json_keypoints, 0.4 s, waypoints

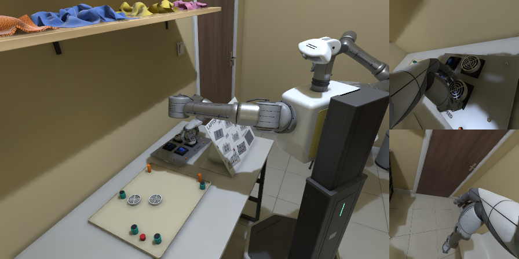R 427 -523 362, 0 0 -100, 100 0 0, 104, tips 9 -10 133, 25 112 135, 7 113 135, -11 113 131. L 597 336 44, 0 0 -100, -11 -99 0, 52, tips 13 -16 134, 26 -85 135, 7 -85 135, -11 -47 60. Base. Camera -539 856 819, 78 -38 -49, -46 -89 -5
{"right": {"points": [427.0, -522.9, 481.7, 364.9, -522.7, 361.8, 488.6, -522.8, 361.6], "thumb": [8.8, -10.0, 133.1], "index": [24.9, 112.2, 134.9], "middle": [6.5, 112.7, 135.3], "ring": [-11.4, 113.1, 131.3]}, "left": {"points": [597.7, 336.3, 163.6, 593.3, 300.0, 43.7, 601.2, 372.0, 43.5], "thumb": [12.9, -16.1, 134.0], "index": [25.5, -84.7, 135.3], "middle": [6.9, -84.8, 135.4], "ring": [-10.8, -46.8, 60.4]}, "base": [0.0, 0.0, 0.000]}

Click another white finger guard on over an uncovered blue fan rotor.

{"right": {"points": [427.2, -522.9, 481.7, 364.9, -522.8, 361.9, 488.6, -522.8, 361.4]}, "left": {"points": [598.0, 336.6, 163.0, 593.5, 298.4, 43.1, 601.9, 374.1, 42.9], "thumb": [12.8, -14.2, 134.1], "index": [25.7, -86.1, 135.6], "middle": [6.9, -86.2, 135.5], "ring": [-10.8, -46.2, 60.5]}, "base": [-0.1, 0.0, 0.000]}
